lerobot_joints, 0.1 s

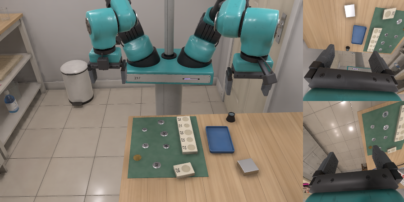R joints -17 27 103 -23 58 30, 591 -184 232, 0 0 -100, 0 100 0, 94. L joints -10 35 82 -21 69 19, 682 249 259, 0 0 -100, 0 -100 0, 94. Camera 1335 43 692, -80 -9 -60, -9 100 -3
{"right_j1.pos": -16.7, "right_j2.pos": 27.2, "right_j3.pos": 103.1, "right_j4.pos": -22.8, "right_j5.pos": 57.9, "right_j6.pos": 30.3, "right_grip.pos": 100, "left_j1.pos": -10.2, "left_j2.pos": 34.6, "left_j3.pos": 81.5, "left_j4.pos": -21.2, "left_j5.pos": 68.9, "left_j6.pos": 18.8, "left_grip.pos": 100}

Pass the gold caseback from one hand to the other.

{"right_j1.pos": -16.7, "right_j2.pos": 27.2, "right_j3.pos": 103.1, "right_j4.pos": -22.8, "right_j5.pos": 57.9, "right_j6.pos": 30.3, "right_grip.pos": 97, "left_j1.pos": -10.2, "left_j2.pos": 34.6, "left_j3.pos": 81.5, "left_j4.pos": -21.2, "left_j5.pos": 68.9, "left_j6.pos": 18.8, "left_grip.pos": 100}
